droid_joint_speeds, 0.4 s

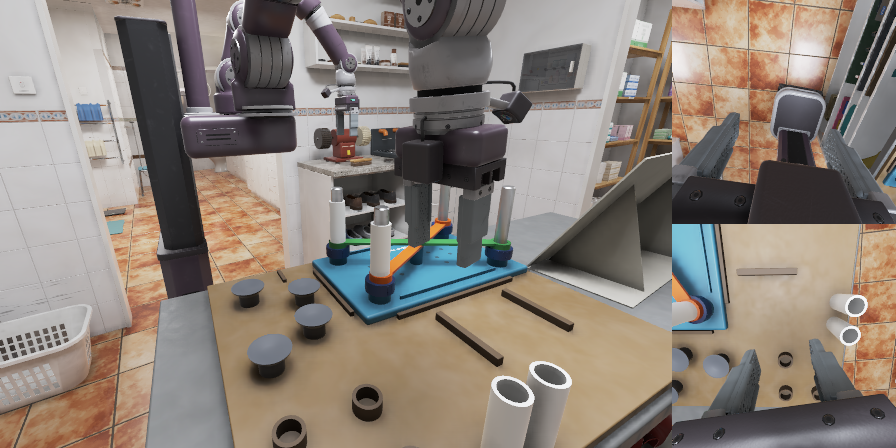R joints 84 42 21 78 8 41 80, 131 -644 1058, 9 3 -100, 17 -98 -1, 54. L joints -1 18 25 99 0 39 1, 438 179 1137, 0 0 -100, 0 -100 0, 94. Torso joints 883. Base. Camera -108 -884 1192, 40 86 -32, 90 -43 -2

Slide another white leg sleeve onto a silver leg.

[0.23, 0.76, -0.29, -0.82, 0.57, 0.28, 0.23, 0.42, 0.00, 0.00, 0.00, 0.00, 0.00, 0.00, 0.00, 0.00, 0.000, 0.000, 0.000, 0.000]
